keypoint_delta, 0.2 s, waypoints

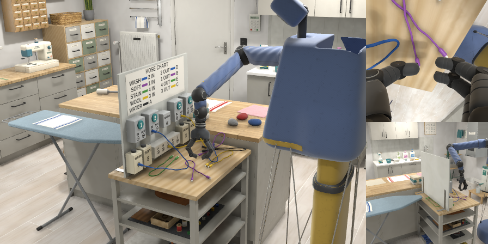R 71 1018 2378, -4 99 -16, 96 0 -27, 26, tips 0 -25 159, 15 24 160, -15 24 160. Base. Camera 1134, -1 32 95, 100 2 0

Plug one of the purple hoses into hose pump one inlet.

R500546491500500493512501509t500500500i500500500m500501500 B500500500
